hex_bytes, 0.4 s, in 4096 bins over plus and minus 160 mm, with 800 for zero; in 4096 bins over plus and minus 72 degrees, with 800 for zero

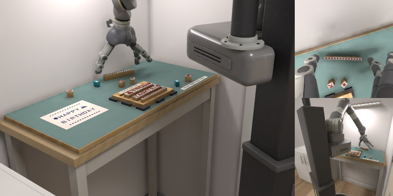R -121 454 1424, -13 96 26, 85 -3 52, 151, tips 0 -88 176, 30 124 157, 0 86 178, -30 125 157. Base. Camera 1387, -1 39 92, 100 1 0

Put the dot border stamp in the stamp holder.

7AA7F38E78058057FB05580082080A8008008008007EE7FE800800800800800800
